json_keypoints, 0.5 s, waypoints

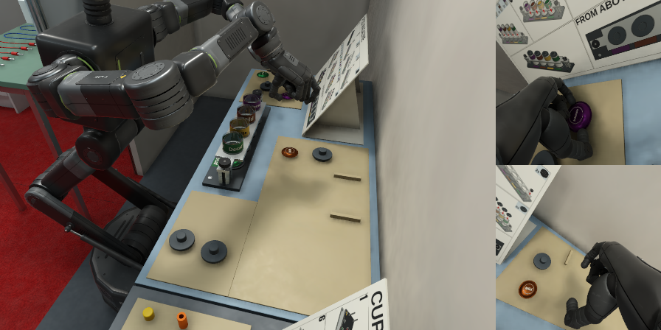R 547 -14 201, 0 0 -100, 100 0 0, 35, tips 15 12 111, 15 81 112, 6 44 74, -10 40 66, -21 39 60. L 483 361 -1, 0 0 -100, -86 -51 0, 28, tips 16 -17 107, 16 -76 108, 7 -44 72, -10 -40 64, -21 -39 58. Base. Camera 630 -805 660, -19 74 -65, 97 25 0
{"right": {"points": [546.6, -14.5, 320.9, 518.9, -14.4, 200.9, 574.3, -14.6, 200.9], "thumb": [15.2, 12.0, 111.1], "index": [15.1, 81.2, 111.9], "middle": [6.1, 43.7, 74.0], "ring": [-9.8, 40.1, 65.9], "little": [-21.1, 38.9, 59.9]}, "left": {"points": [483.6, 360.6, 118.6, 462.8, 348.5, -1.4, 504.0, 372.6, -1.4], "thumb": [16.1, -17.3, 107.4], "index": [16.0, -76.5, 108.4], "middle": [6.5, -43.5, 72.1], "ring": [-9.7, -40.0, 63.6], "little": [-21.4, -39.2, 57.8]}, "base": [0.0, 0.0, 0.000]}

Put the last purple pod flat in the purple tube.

{"right": {"points": [546.7, -14.5, 320.7, 519.1, -14.4, 200.7, 574.3, -14.6, 200.7], "thumb": [15.1, 11.9, 111.1], "index": [15.2, 81.0, 111.7], "middle": [6.1, 43.5, 73.6], "ring": [-9.8, 39.7, 65.3], "little": [-21.7, 39.6, 59.3]}, "left": {"points": [484.0, 360.2, 125.1, 470.8, 352.6, 5.2, 496.8, 367.9, 5.1], "thumb": [16.1, -22.3, 105.4], "index": [17.0, -71.5, 106.4], "middle": [6.5, -43.6, 66.4], "ring": [-9.6, -41.0, 60.1], "little": [-20.8, -41.0, 53.3]}}
